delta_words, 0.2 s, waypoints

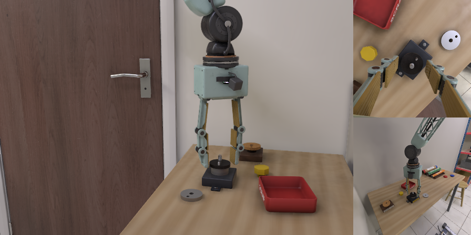R 110 319 906, 0 100 -1, -97 0 -25, 70. Camera 391, 0 23 97, 100 1 0

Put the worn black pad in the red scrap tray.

R right 0 tipaway 0 close 19
